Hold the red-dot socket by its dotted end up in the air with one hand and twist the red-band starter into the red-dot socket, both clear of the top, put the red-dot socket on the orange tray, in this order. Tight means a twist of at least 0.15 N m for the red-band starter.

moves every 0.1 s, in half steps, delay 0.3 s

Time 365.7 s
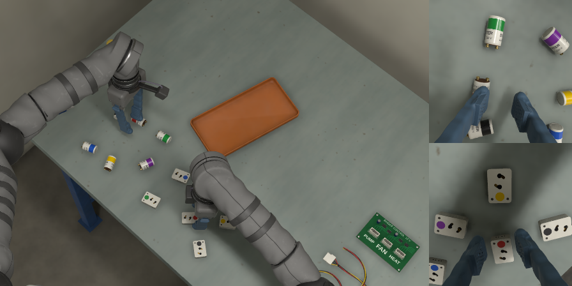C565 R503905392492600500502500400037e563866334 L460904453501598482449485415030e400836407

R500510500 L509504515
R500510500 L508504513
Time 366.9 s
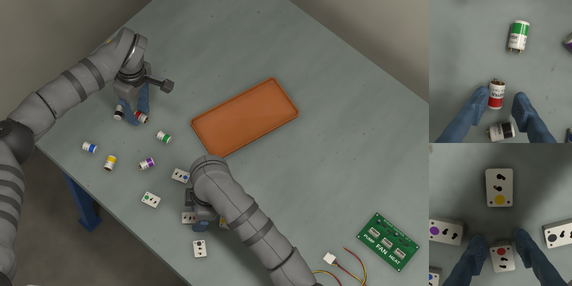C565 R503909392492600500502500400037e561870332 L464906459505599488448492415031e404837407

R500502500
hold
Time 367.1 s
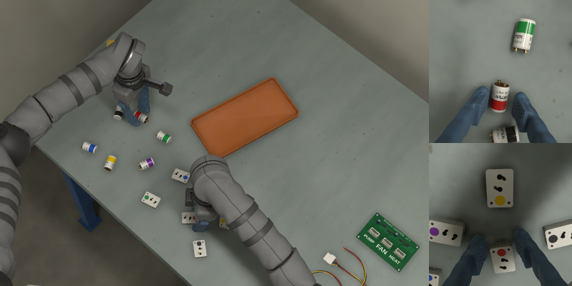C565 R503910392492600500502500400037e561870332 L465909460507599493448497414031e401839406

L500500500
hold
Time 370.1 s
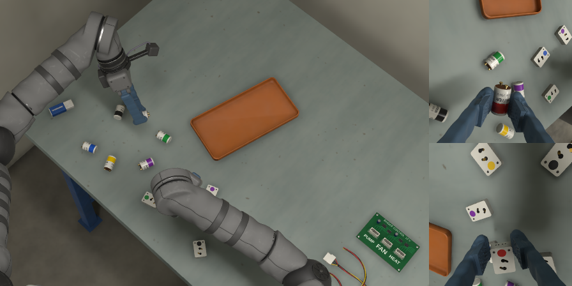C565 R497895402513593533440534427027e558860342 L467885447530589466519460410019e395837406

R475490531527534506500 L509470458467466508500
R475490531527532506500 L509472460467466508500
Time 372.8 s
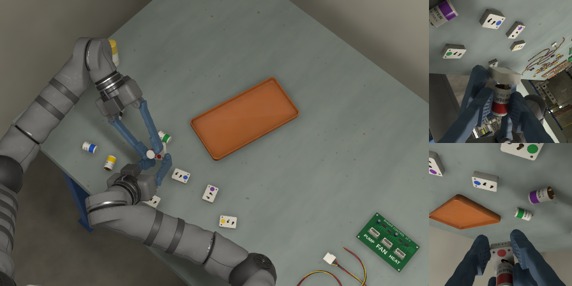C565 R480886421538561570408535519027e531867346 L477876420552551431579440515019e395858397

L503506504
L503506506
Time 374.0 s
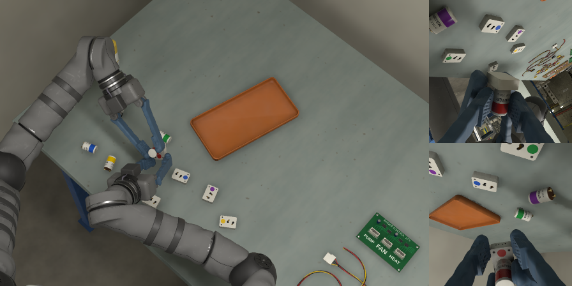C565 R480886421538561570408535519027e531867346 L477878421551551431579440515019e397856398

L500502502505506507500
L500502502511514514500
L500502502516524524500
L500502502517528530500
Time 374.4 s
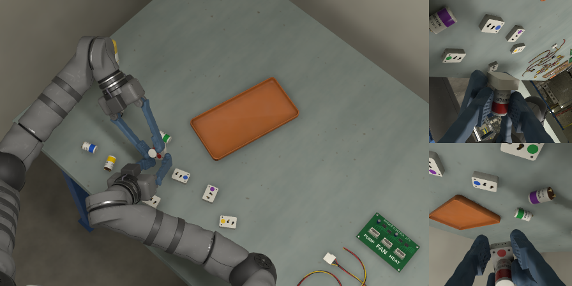C565 R480886421538561570408535519027e531867346 L477878421551551431579441515019e397856398

L498502502519530531500e541414538
L498502502519530531500e542410533
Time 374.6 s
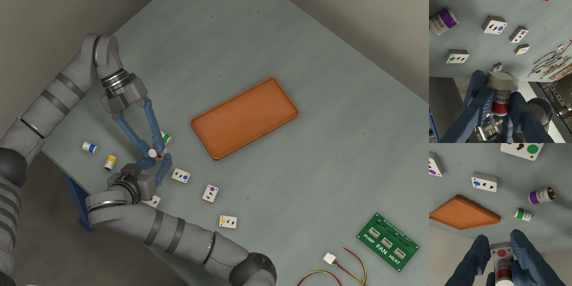C565 R480887421538561570408535519027e531867346 L478878421545556430582444509019e398854399

L498500502519530531500e547412529
L498502502519530531500e554418521
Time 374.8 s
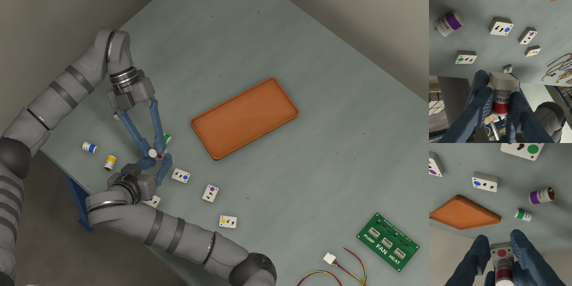C565 R480887421538561570408535520027e531867346 L478878421534563430587451498019e401848403

L498500502519532531500e560420516
L498502502519532531500e562426510
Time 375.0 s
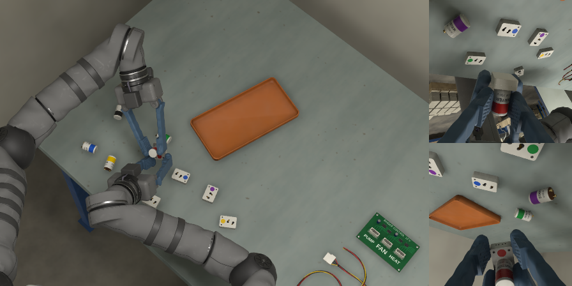C565 R480887421538561570408534519027e531867346 L477878421521569431591460488019e405840406

L498502502519528529500e561432504
L498502502517526528500e557440501
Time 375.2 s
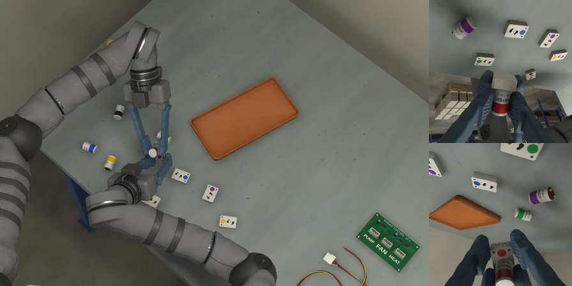C565 R480887421538561570408534520027e531867346 L477878421508574433592469477019e409833408

L498500502514520522500
L498500502511516516500
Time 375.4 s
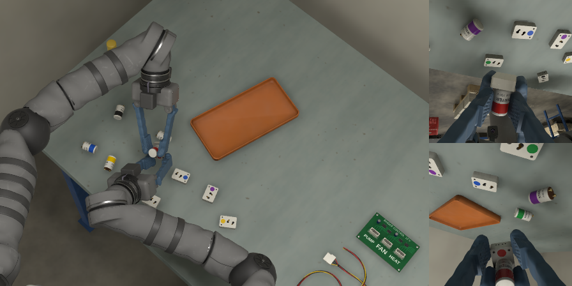C565 R480887421538561570408534520027e531867346 L477878421495578437592478467019e414826409

L498500502508510511500
hold
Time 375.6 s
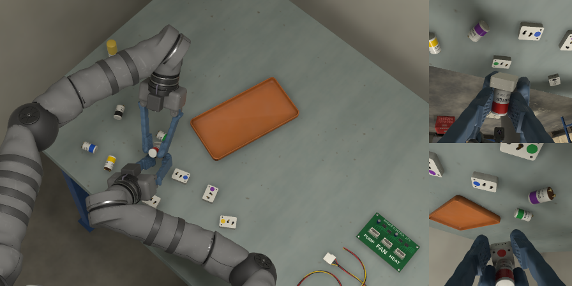C565 R480887421538561570408534520027e531867346 L477878421485580441590487459019e420821409

hold
hold
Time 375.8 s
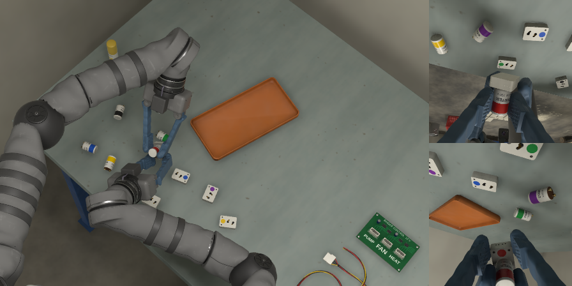C565 R480886421538561570408534520027e531866346 L477878421479580444589492455020e423818409

L497498496
L495496495
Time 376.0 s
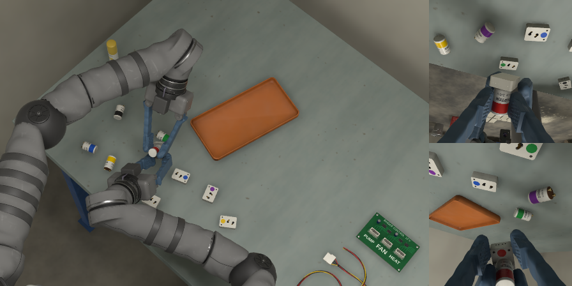C565 R480886421537561570408534520027e531867346 L477878421477581446588494454019e424817409

L495494495
hold
L499498496
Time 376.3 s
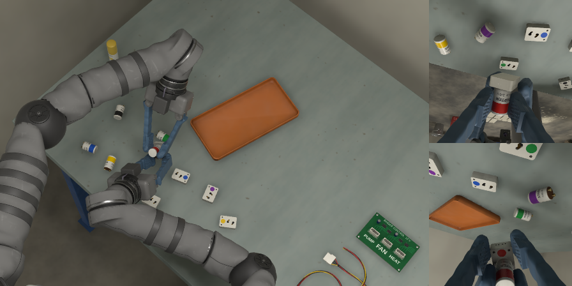C565 R480886421537561570408534520027e531867346 L477878421477581446588494454019e424817409

hold
hold
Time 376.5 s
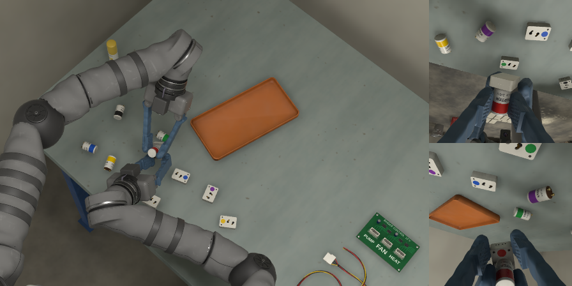C565 R480886421537561570408534520027e531867346 L477877421477581446588494454019e423817409

L500500498498500502510
L500502500498500502508
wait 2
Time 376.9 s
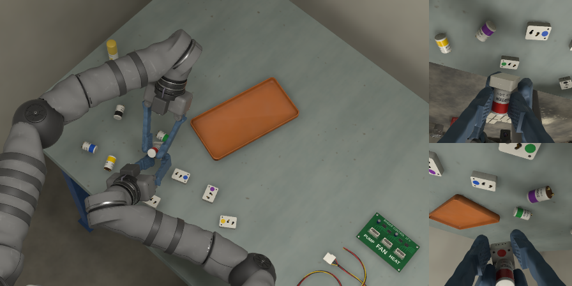C565 R480886421537561570408534520027e531867346 L477877421477581446588494454019e423817409

hold
L500496500500502500500
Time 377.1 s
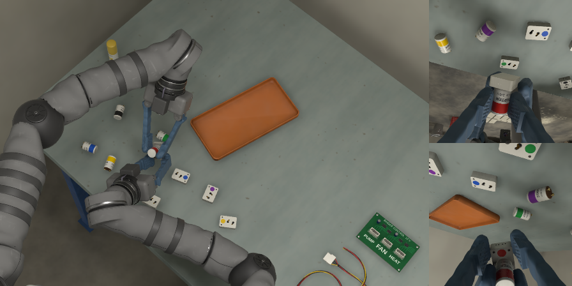C565 R480886421537561570408534519027e531867346 L477877421477581446589494454019e423817409

L502482512
L500464526
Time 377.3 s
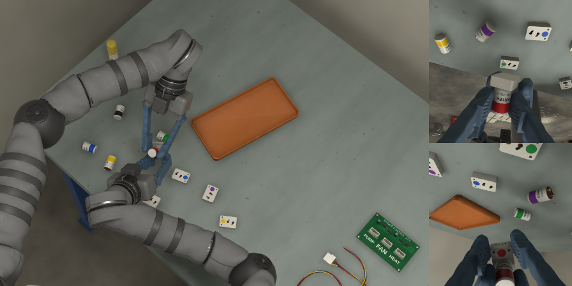C565 R480886421537561570408534519027e531867346 L477878421477581446589494454027e423817409

L489446544
R502500502498498500500 L472438553e525434494
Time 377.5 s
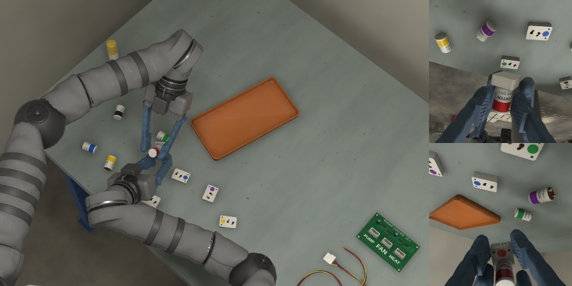C565 R480886421538561570408535519027e531867346 L476877421477581446588494454028e423817409

R518502513486492500500 L450440555e507430495
R539502526472486501500 L436448551
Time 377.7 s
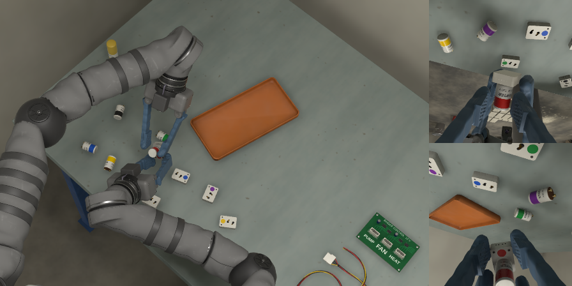C565 R480886421538561570408535519027e531867346 L476874424477581446588494453028e426812408

R555502537462480502500 L428462543
R560502543458476503500 L432474532
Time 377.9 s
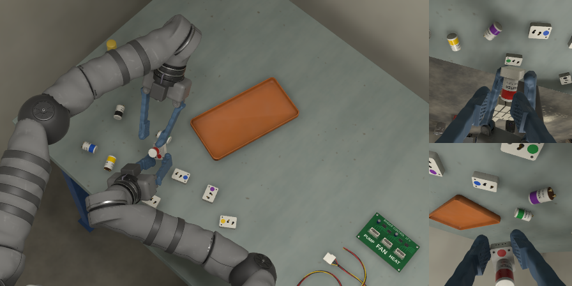C565 R480886421538561570408535519027e531867346 L475870427477581446588494453028e427809408

R562502544458474505500 L452486518
R565504546460474505500
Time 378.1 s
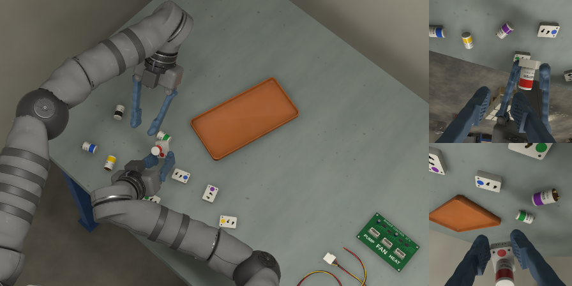C565 R484887424534568565408536511027e537862348 L468864433477581446588494453028e425801408

R567506546463472506500
R566510544463472508500
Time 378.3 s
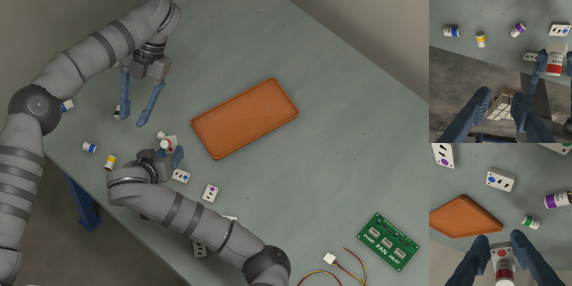C565 R490887427529576558407536500027e542857350 L462862436477581446588494453028e422800408

R566514544463470508500
R562518542465470510500
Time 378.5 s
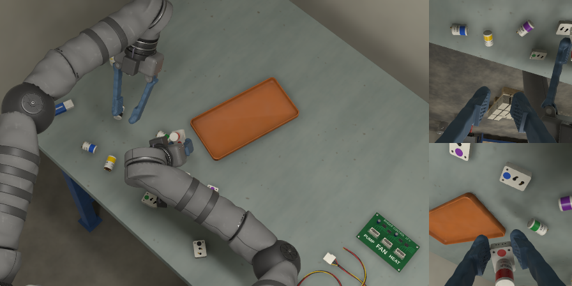C565 R494887430525581552407535491027e544855350 L461861436477581446588494454028e421800408

R557526539465468510500
R555530537467468512500
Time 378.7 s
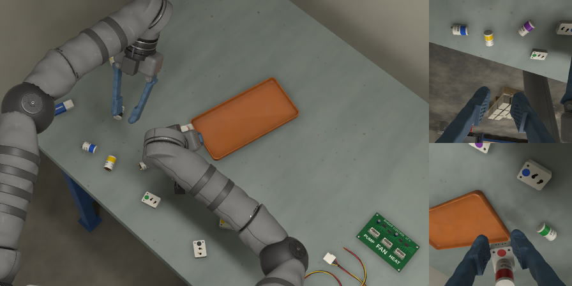C565 R500888434520587544407531479027e547852351 L460861436477581446588494453028e422799408

R548536532468468514500
R543540529470470513500
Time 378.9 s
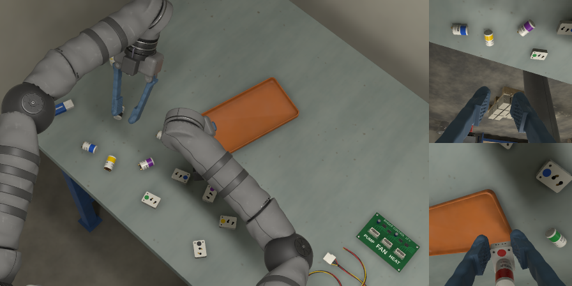C565 R505890438514593535409526468027e548849352 L461861436477581446588494453028e422799408

R535550525474472513500
R530556519478476512500
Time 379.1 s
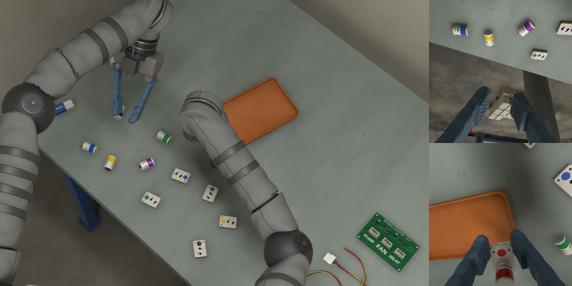C565 R510893441507596526412519457027e547846354 L461861436477581446588494453028e422799408

R520560511487484506500
R513554506
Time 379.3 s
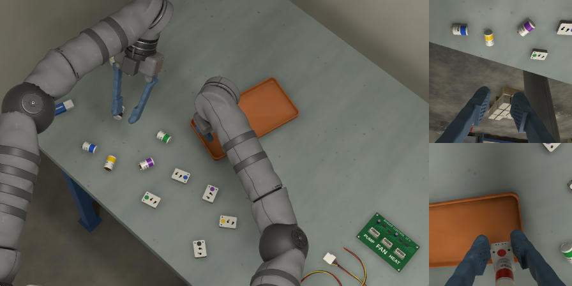C565 R514896444501599517416510447027e544843356 L461861436477581446588494453028e422799408

R505538503
R502518502
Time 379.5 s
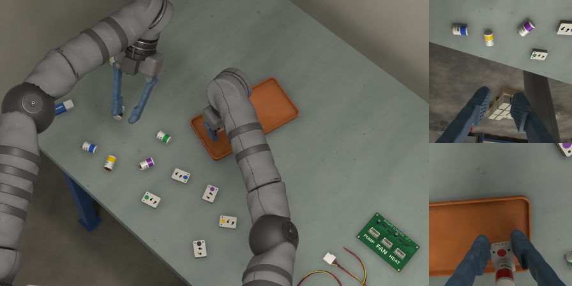C565 R517902446494600507421500439027e535837360 L461861436477581446588494453028e422799408

hold
hold
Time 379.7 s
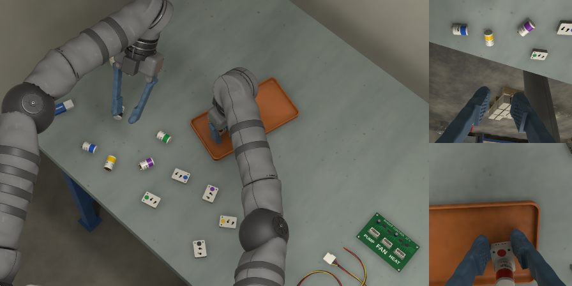C565 R518905447494600506422499438027e534837360 L461861436477581446588494453028e422799408

hold
R500504500
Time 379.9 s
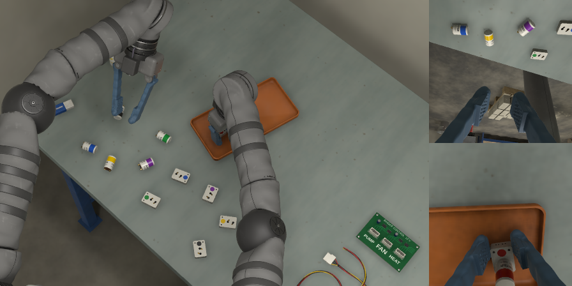C565 R518908447494600506422500438027e533838360 L461861436477581446588494453028e422799408

R500508500
R500510500
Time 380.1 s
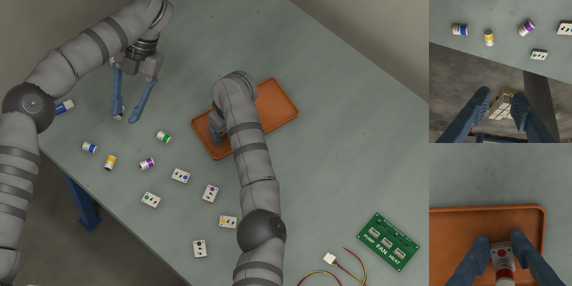C565 R518908447495600507422500438027e534838360 L461861436477581446588494453028e422799408

R500512500
R500510500
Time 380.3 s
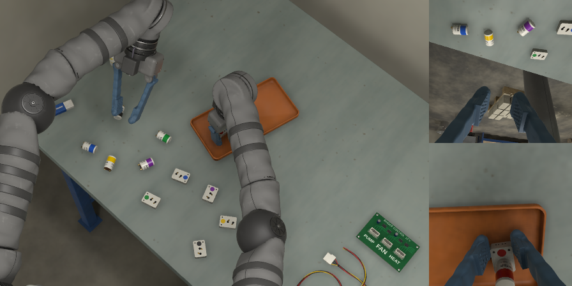C565 R518908447495600506422500438027e533838360 L461861436477581446588494453028e422799408

R500500500
hold
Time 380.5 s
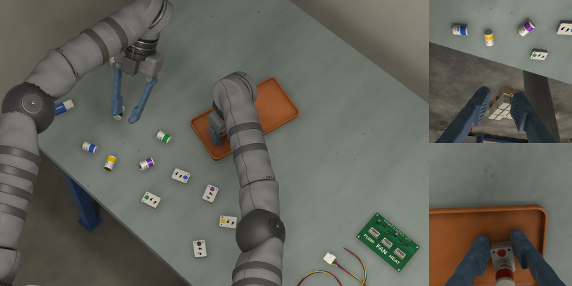C565 R518909447495600506422500438027e533838360 L461861436477581446588494453028e422799408

hold
hold
hold
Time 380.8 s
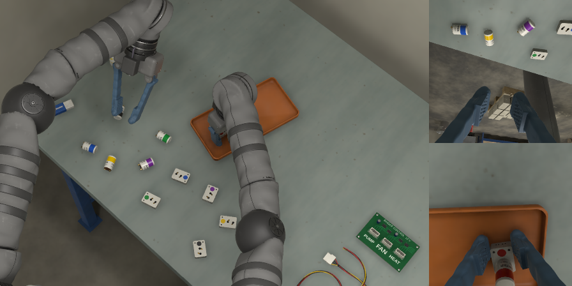C565 R518909447495600507422500437027e533838360 L461861436477581446588494453028e422799408

hold
R500500500500500500512
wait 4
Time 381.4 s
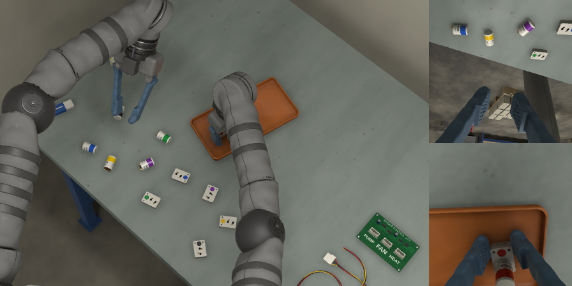C565 R518909447495600506422500438027e533838360 L461861436477581446588494453028e422799408

hold
hold
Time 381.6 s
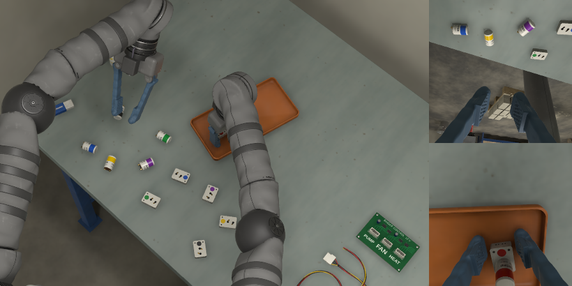C565 R518909447495600506422500438038e533838360 L461861436477581446588494453028e422799408

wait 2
R501488496
R505472493
R512450486
R517434481
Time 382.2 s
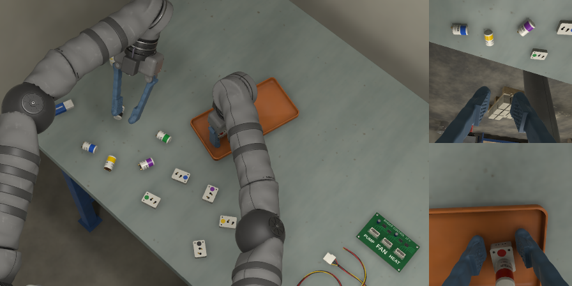C565 R518909447495600506422500438039e533838360 L461861436477581446588494453028e422799408

R522422474
R525418469
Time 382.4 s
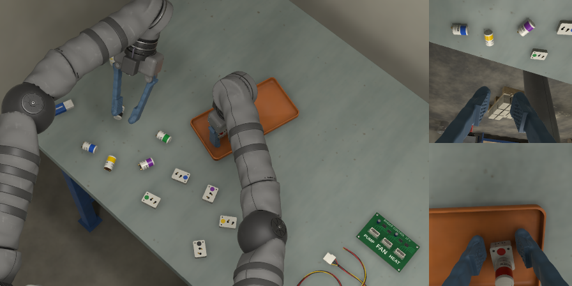C565 R519906446495600507422500438039e537839359 L461861436477581446588494453028e422799408

R527422469
R527432469
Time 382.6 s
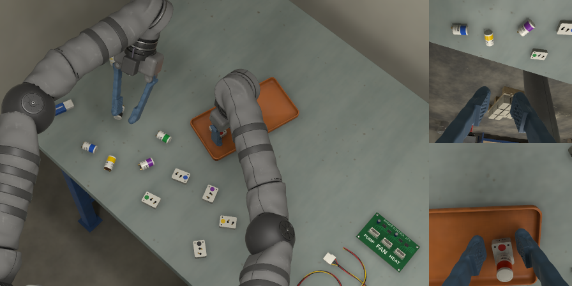C565 R520900444495600507422500438039e542840358 L461861436477581446588494453028e422799408

R520452476
hold
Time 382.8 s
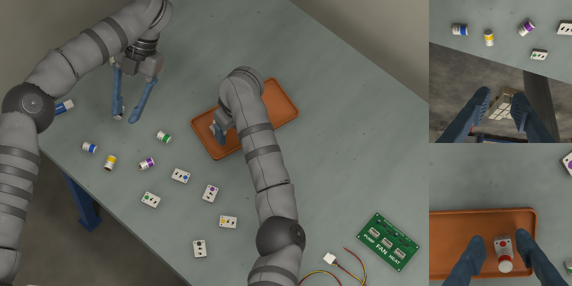C565 R522893442495600507422500438039e547840356 L461862436477581446588494453028e422799408

hold
R500498500
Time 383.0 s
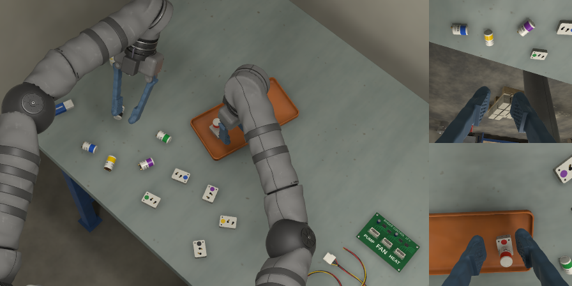C565 R524888440495600507422501438039e549839356 L461861436477581446588494453028e422800408

hold
hold
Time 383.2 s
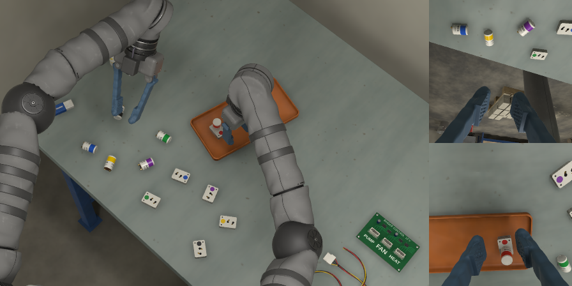C565 R526885438495600507422500438039e551839355 L461861436477581446588494453028e422799408

hold
hold
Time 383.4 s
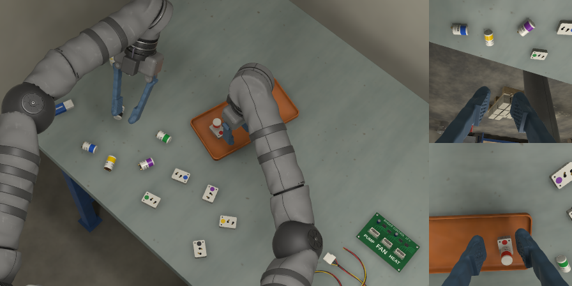C565 R526885438495600507422500438039e551838355 L461862436477581446588494453028e422799408

hold
hold
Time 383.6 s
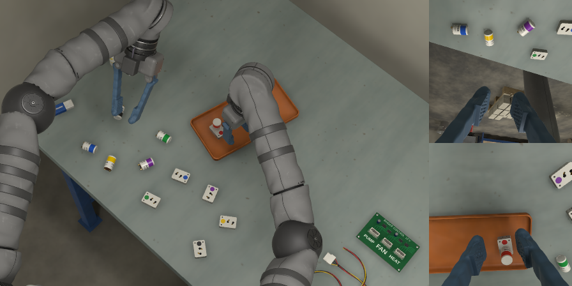C565 R526885438495600506422500438039e551838355 L461862436477581446588494453028e422799408

hold
hold
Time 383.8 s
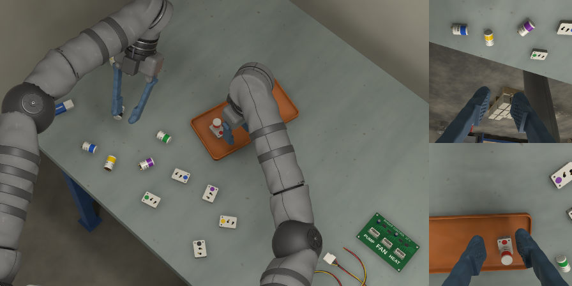C565 R526885438495600506422500438039e551838355 L461861436477581446588494453028e422799408

hold
hold
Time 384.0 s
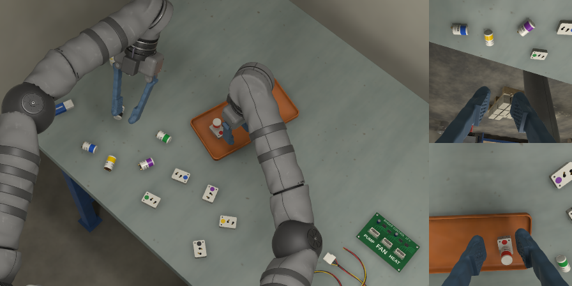C565 R526885438495600506422500438039e551838355 L461861436477581446588494453028e422799408

hold
hold
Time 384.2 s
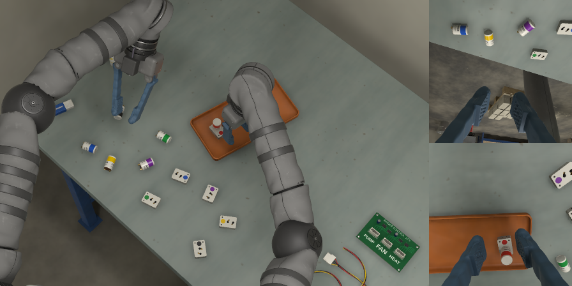C565 R526885438495600506422500438039e551838355 L461861436477581446588494453028e422799408

done
